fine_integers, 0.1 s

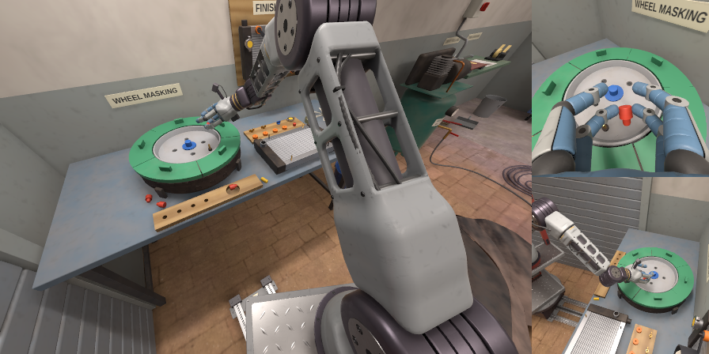R 980 349 195, 18 85 -50, 98 -22 -2, 34, tips 18 -25 147, 18 25 147, -18 24 147, -18 -10 146. Base. Camera 304 181 551, 69 -8 -72, -11 -99 0
98031,34917,19536,-17789,-14120,-10138,3359,1842,-2459,14692,1842,2501,14674,-1842,2444,14740,-1842,-976,14567,0,0,0

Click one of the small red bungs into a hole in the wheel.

97933,34773,15623,-15635,-14959,-9879,3309,1842,-2453,14695,1842,2466,14684,-1842,2100,14664,-1842,-542,14396,4,0,-4
